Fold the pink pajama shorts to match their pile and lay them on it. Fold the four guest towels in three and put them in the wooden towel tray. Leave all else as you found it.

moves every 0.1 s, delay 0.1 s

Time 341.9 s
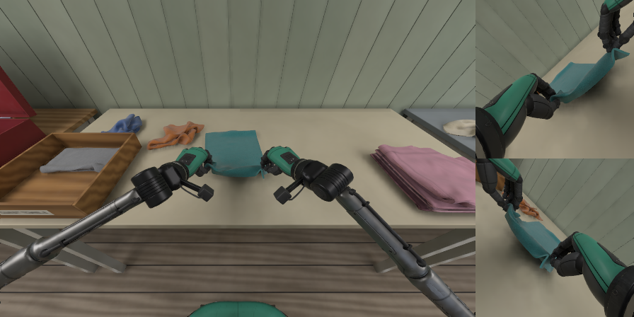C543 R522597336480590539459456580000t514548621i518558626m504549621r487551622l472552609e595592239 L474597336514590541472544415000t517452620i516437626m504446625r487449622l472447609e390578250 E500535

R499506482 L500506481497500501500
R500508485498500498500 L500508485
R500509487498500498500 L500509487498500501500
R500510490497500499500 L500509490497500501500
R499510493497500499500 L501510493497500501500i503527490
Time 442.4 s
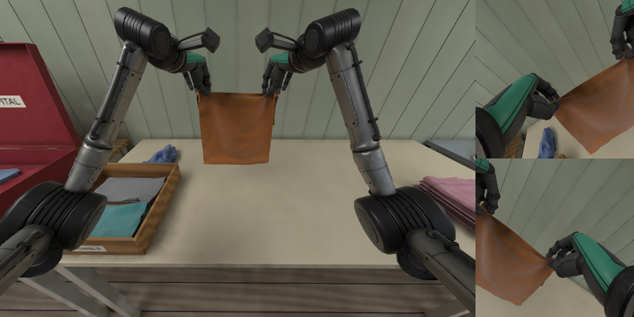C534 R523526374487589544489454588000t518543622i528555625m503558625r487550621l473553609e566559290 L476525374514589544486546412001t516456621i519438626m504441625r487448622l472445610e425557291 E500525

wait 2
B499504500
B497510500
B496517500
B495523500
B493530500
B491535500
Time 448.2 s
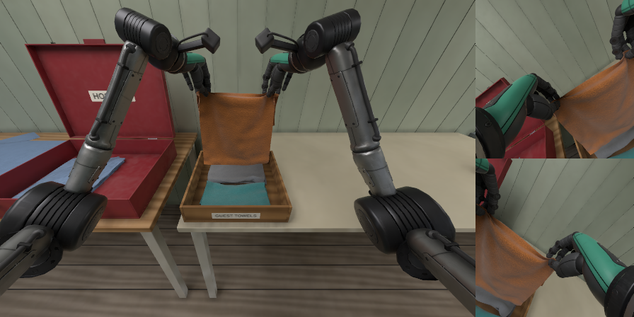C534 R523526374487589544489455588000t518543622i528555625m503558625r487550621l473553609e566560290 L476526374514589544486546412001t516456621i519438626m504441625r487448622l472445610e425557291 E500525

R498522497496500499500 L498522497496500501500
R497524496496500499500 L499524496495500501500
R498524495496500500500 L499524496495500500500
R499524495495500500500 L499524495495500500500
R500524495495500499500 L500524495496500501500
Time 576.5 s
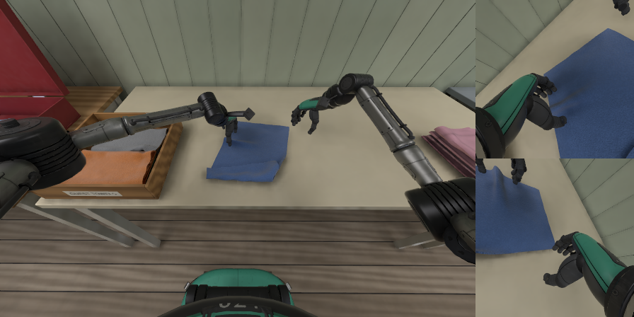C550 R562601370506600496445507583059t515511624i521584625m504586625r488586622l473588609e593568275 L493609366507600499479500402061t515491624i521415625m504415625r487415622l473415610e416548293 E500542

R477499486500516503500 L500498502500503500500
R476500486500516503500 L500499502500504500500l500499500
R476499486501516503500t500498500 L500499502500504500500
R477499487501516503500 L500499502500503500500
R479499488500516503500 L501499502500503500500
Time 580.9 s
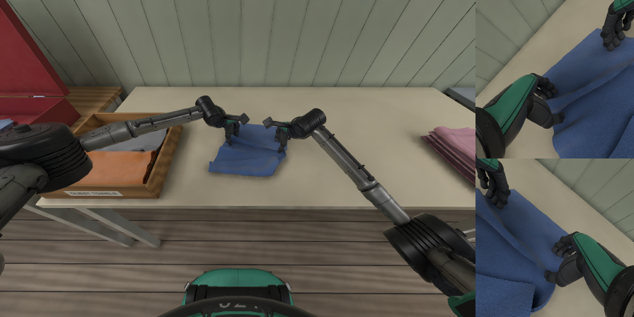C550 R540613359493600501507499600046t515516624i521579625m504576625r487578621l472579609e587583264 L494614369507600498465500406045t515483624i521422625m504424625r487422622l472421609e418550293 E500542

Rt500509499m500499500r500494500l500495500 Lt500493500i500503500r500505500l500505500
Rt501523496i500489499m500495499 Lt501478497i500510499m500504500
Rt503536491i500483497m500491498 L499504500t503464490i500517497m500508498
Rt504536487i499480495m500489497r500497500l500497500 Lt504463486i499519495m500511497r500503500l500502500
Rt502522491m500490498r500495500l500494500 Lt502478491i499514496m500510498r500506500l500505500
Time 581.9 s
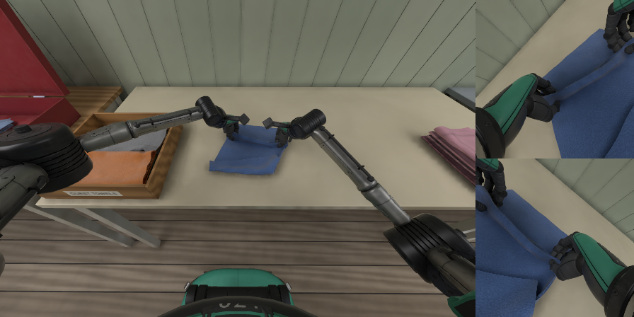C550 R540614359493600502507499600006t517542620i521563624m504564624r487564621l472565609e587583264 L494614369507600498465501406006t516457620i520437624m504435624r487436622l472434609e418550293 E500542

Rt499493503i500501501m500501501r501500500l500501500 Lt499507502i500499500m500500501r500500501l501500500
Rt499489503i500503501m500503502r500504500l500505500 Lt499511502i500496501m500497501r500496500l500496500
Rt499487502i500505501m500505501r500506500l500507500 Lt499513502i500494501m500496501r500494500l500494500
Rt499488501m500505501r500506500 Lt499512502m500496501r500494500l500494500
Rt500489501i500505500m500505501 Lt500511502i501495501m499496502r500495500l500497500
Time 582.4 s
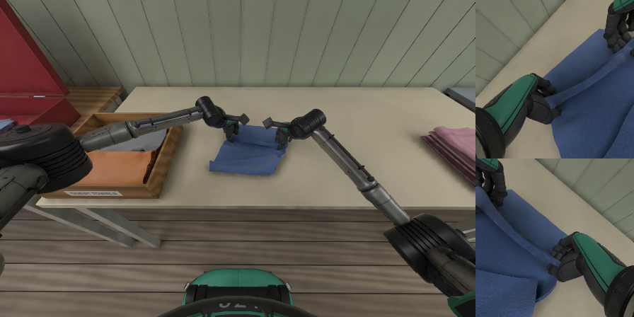C550 R540613359493600502507499600019t515532623i521566625m504565624r487567621l472569609e587584264 L494614369507600498465501406019t515468623i520435625m504434624r487434622l472431609e418550293 E500542

Rt500491501m499505501 Lt500510502i501496501r500496500
Rt500492502m499505502 Lt500509502
R500504500t500498501i500499500m500500501r500498500l500498500 L499505500t500502501i500501500m500501501r500503500l500503500
Rt500505500m500500501r500495500l500496500 L499505500t500495499i500503499m500501500r500507500l500505500
Rt501520494i500490498m500495499 Lt501482495i499510498m500504499r500507500l500505500
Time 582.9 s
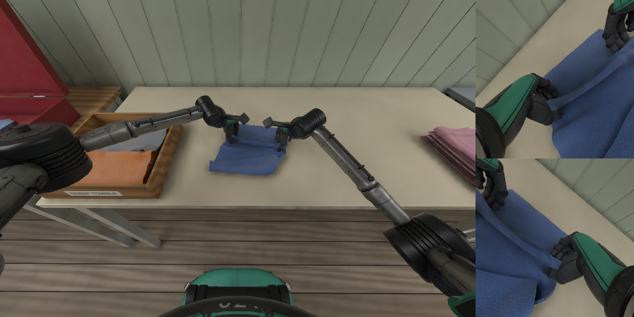C550 R540613359493600501507499600027t515526624i521569625m504568625r488568621l472570609e587583264 L494614369507600498465500406027t515474624i521432625m504433625r487431622l472431609e418550293 E500542

Rt503534487i500483495m500491497l501497500 Lt502471490i499514496m500507498
Rt504532485i499482494m501490497r500497500l501497500 L499504500t503471488i499515495m500508497
Rt503522489i499486495m500492498r500497500l500497500 Lt503478489i500513495m500508498r500503500l500503500
Rl500497500 L499503499i500514495
R501504499t503522489i500484495m500492498r500497500l500497500 Lt503479489i500515495m501508498r500503500l500503500
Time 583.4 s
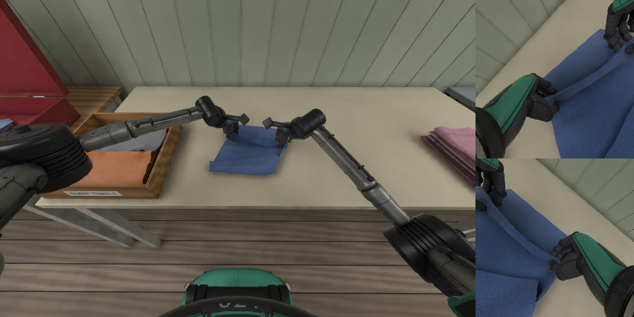C550 R540614359493600501507499600003t516543620i520561623m504563623r488562621l472564609e587583264 L494614369507600498465500406001t516456620i521440623m504439623r488439621l472436609e418550293 E500542

Rt503523488m501491497l500497500 L499504500t503478489i499516495r500502500l500503500
Ri500483494m501490497r500497500l500497500 Lm500508498r500502500
Rt503522488r500497500 Lt502480490r500502500l500503500
Rt502521490i499485495m500491498 Lt502482492i499514495r500502500
R500505500t502522489i498484494m500491497l500499500 L499505500t502480491i499516495r500502500l501502500
Rt503525487i498482493m500490497r500498500l500499500 Lt503476487i499518493m501509497
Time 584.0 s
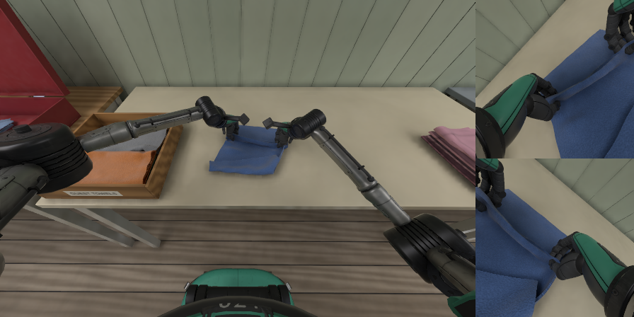C550 R540614359493600502507499600003t517543621i522561624m504561624r487559622l472560609e587584264 L494614369507600498465501406000t516456621i521440625m504441624r488443621l472441609e418550293 E500542

Rt503526486i498481493m500489496r500497500l500498500 Lt503474486i499519492r500502500l500502500
Ri499481493 L499505500i500520492m501509497
R501505499 Li500520492
Rt504527485i500481492m501489496l500499500 Lt503473485m500509496r500501500l500501500
R501505499 Lm500510496
Ri499480492r500498500 Lr500501500
L499504500i498521491l500501500
Rm501488496
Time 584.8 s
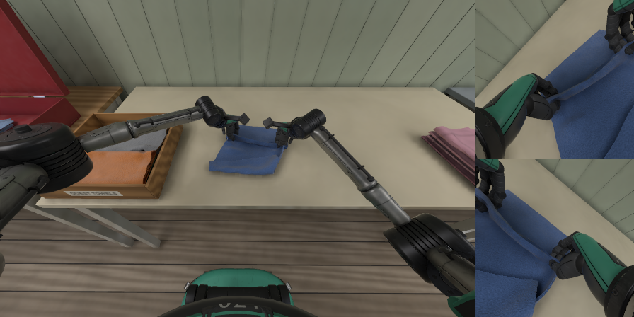C550 R540613359493600502507499600002t516543621i520560625m504561625r487557622l472557609e587584264 L494614369507600498465501406000t517455621i522440625m505442624r488446621l472444609e418550293 E500542

Lr500501500
Lt502472485i494519492
Rt504528485r500498499l500499500 Lm500511496
Li494520492
Lt504473484i497522491r500501500l500501500
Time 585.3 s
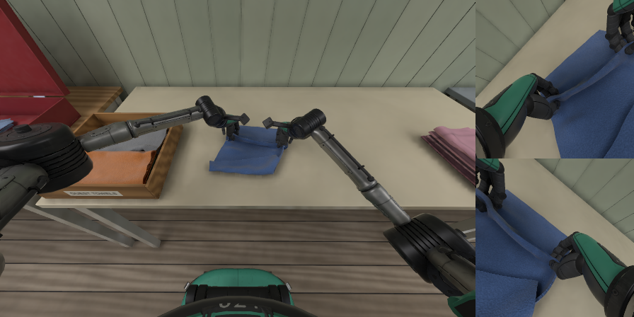C550 R540613359493600502507499600002t516543621i519560625m504560625r487556622l472557609e587583264 L494614369507600498465501406000t516454621i522440625m504442624r488447621l472445609e418550293 E500542

Rm501488495 L498505500
Ri501479491 Lt507472484
Lt507472484m501511495
R501503499 L498503500
R500496499498500500500t504528484 L498495500
R500485499 L497484499
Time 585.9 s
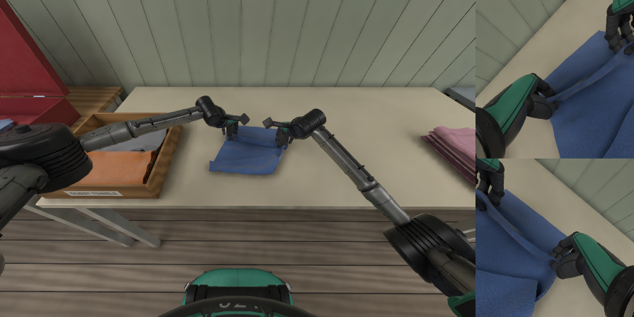C550 R540613359493600502507499600002t516543621i520560625m504560625r487556622l472556609e587583264 L495614369507600498465501406000t513455621i517440626m504442625r488447621l472446609e418550293 E500542

R499471499 L497470499501499500500
R499462498501499500500 L496462497502499500500i503523490r500501500
R498459498503498500500r500499500 L495458496504498500500e488482498
R496459500505498500500 L494459496505497499500e485482496
R494459501506497500500 L492459496506497498500
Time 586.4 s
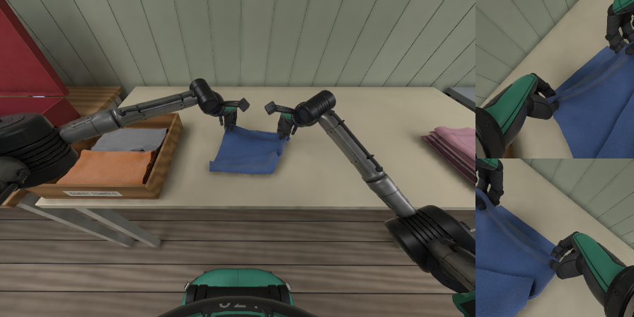C550 R539599358493600502506498600002t516543621i520560625m504561625r487554622l472556609e588580267 L493599368507600501467503406000t513455621i517440626m504442625r488448621l472446609e413545292 E500542

R493460501506497500500 L491460495505497498500
R493459502507497500500 L491459496506497498500
R492460502507497500500 L491460496506497498500
R492461502506497500500 L490460497506497498500e488485494
R492460502506497500500 L491461497506497499500
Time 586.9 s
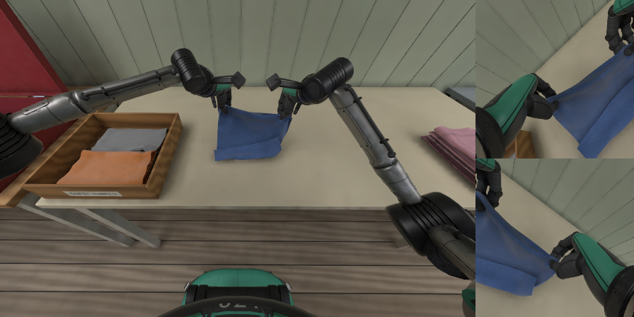C550 R535578360493599514501486599002t517544621i520560625m504561625r487554622l472556609e587576273 L489578366511599512472515405000t513455621i517440626m504442625r488448621l472446609e405538289 E500542

R493461503506497500500 L491461499506497499500
R493462505506498500500 L491462501505498499500
R493463508506498500500 L492462503505498499500
R493463510506498501500 L492463505506498499500
R493463512506498501500 L491463507506498499500e498485498
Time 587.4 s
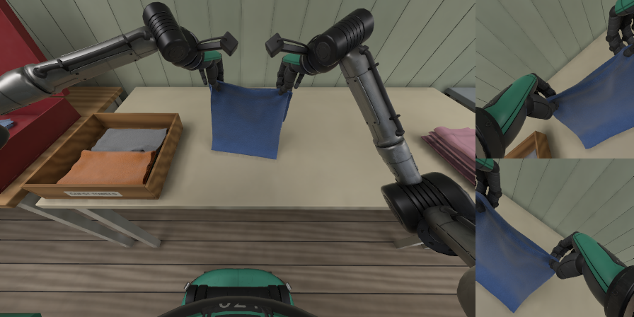C550 R531557363492597524496476597002t517544621i520561625m504561626r487554622l472556609e584569280 L485557367512597523477525406000t513454621i517440626m504442625r488448621l472446609e401531287 E500542

R492463513506498501500 L491463510506497499500
R492464515507498500500 L491463512506497499500
R492464517507498500500 L491465513506498498500
R492464520506498501500i500478491 L491464515506498498500
R492465521506498501500e490477513 L491465516506498499500
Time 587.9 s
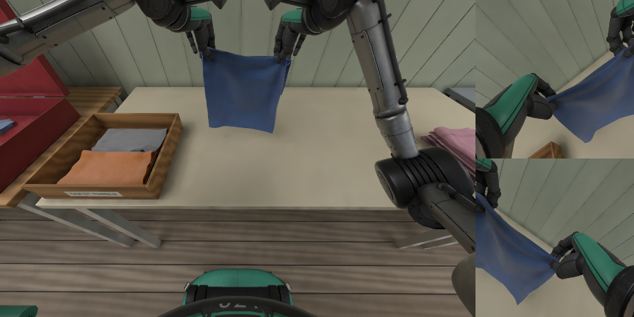C550 R527538371490593534492465593002t517544621i520561625m504561626r487554622l472556609e578559288 L480538373513593534482536408000t513454621i517440626m504442625r488448621l472446609e401525286 E500542

R492465522507497501500l500499500 L492465517506498499500
R493467521507498500500t501528484m500487494 L493467517506498499500e506489502
R493474517505498500500 L494473514505498499500e506489502
R495483512504499500500r500499500 L496482510504498499500
R497491506 L498491505
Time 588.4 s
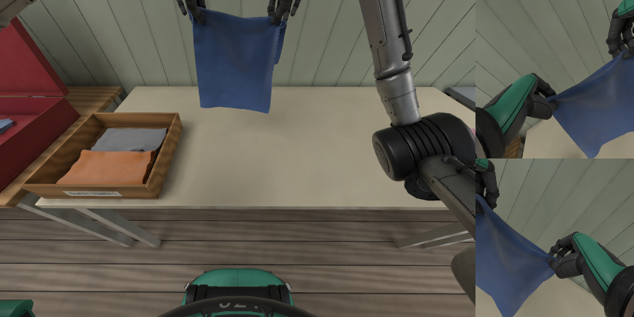C550 R523521382488590542489456589000t520544621i525560626m503558625r487554622l472555609e572547294 L476521382514589543486545412000t513454621i517440626m504442625r488448621l472446609e405519288 E500542

Rt500528484
hold
Rl500499500
hold
hold
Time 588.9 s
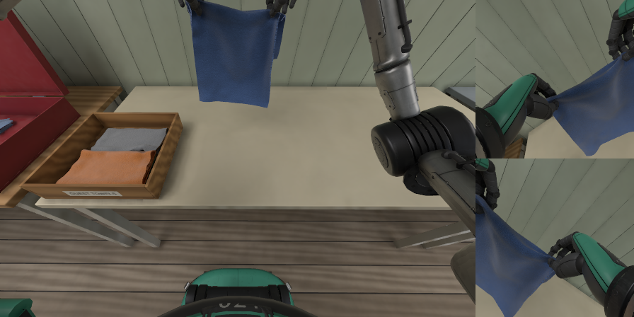C550 R523519384488589544489454588000t520545621i525560626m503557625r487553622l472555609e571546295 L476518383514588545487547412000t513454621i517440626m504442625r488448621l472446609e405519288 E500542

hold
hold
hold
hold
E500496
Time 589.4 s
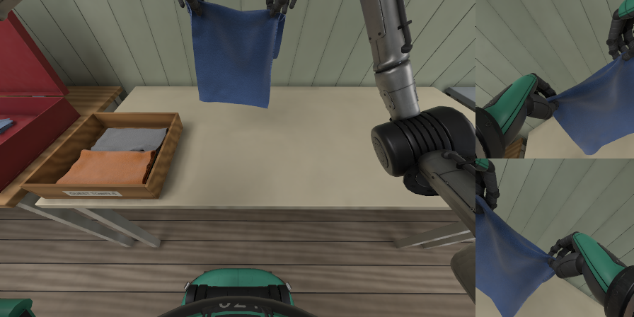C550 R523519384488589544489454588000t520545621i525560626m503557625r487553622l472554609e571546295 L476518383514588545487547412000t513454621i517440626m504442625r488448621l472446609e405519288 E500542

E500478
E500453
E500435
E500437
E500457
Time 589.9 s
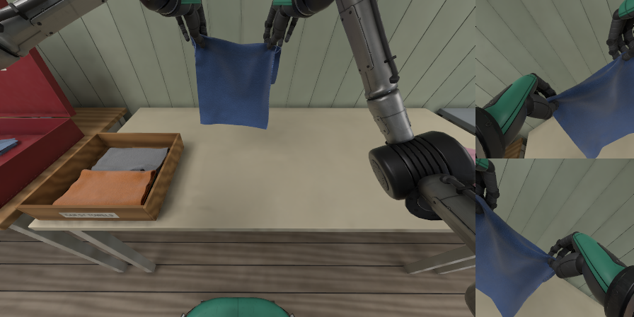C542 R523522382488589544489454588000t520545621i525560626m503557625r487553622l472554609e571549293 L476521382514588545487547412000t513454621i517440626m504442625r488448621l472446609e405522286 E500534

hold
hold
hold
hold
hold
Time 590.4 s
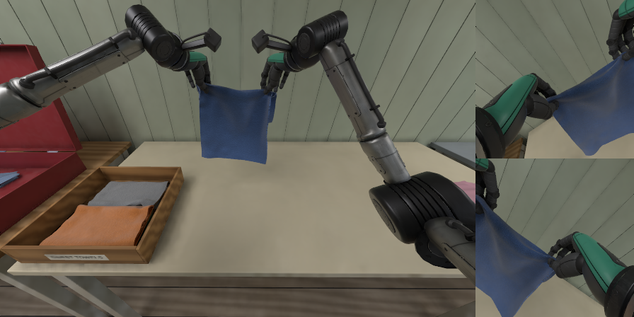C533 R523525380488589544489454588000t520545621i525560626m503557625r487553622l472554609e571552291 L476525380514588545487547412000t513454621i517440626m504442625r488448621l472446609e405525285 E500525

hold
hold
hold
hold
hold
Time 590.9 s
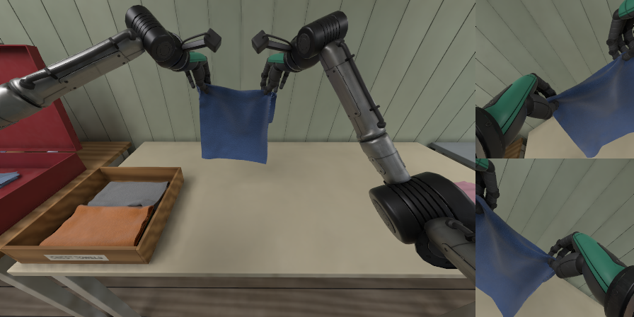C533 R523525380488589544489454588000t520545621i525560626m503557625r487553622l472554609e571552291 L476525380514588545487547412000t513454621i517440626m504442625r488448621l472446609e405525285 E500525

hold
hold
hold
B500501500
B500505500
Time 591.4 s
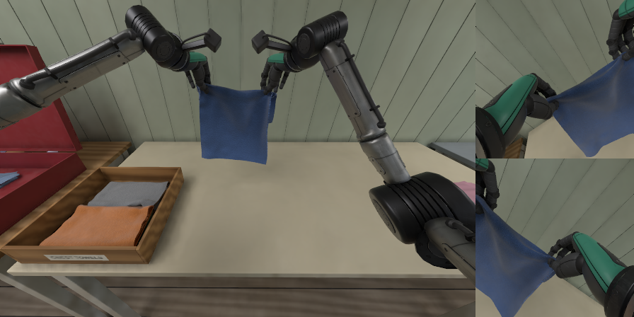C533 R523525380488589544489454588000t520545621i525560626m503557625r487553622l472554609e571552291 L476525380514588545487547412000t513454621i517440626m504442625r488448621l472446609e405525285 E500525

B500512500
B499521500
B499529500
B499536500
B499542500
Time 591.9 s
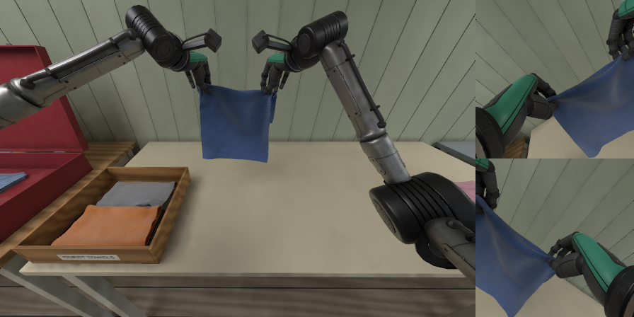C533 R523525380487589544489454588000t520545621i525560626m503557625r487553622l472554609e573552291 L476525380514588545487547412000t513454621i517440626m504442625r488448621l472446609e407525285 E500525

B499548499
B499553499
B499558500
B499561500
B499564500
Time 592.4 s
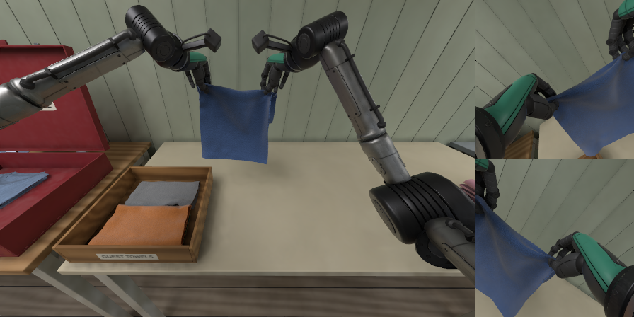C533 R523525380487589544489454588000t520545621i525560626m503557625r487553622l472554609e574552291 L476525380514588545487546412000t513454621i517440626m504442625r488448621l472446609e408525285 E500525

B498565500
B498565499
B499564499
B499563500
B499560500
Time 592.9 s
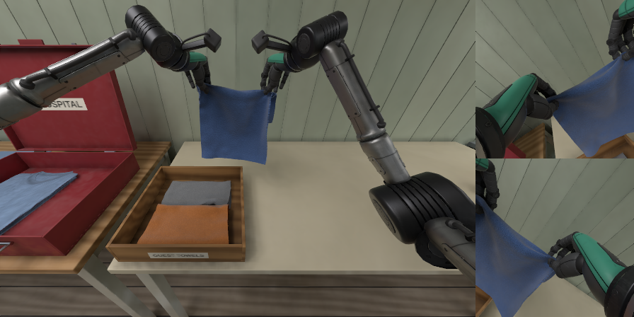C533 R523525380488589544489454588000t520545621i525560626m503557625r487553622l472554609e575552291 L476525380514588545487547413000t513454621i517440626m504442625r488448621l472446609e409525285 E500525

B499556500
B499551500
B499545500
B499538499
L502499500 B499532500
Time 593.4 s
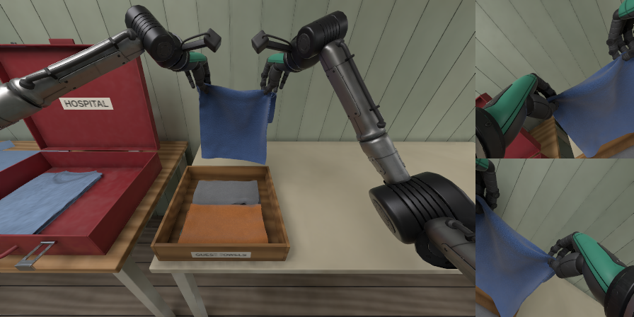C533 R523525380488589544489454588000t520545621i525560626m503557625r487553622l472554609e574552291 L476525380514588545487547413000t513454621i517440626m504442625r488448621l472446609e408525285 E500525

B499524500
B500516500
B500508500
R504500500500499501500
hold
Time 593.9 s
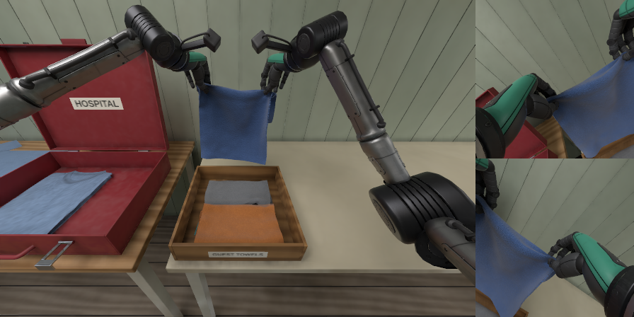C533 R523525380488589544489454588000t520545621i525560626m503557625r487553622l472554609e572552291 L476525380514588545487547412000t513454621i517440626m504442625r488448621l472446609e406525285 E500525

hold
hold
hold
hold
hold
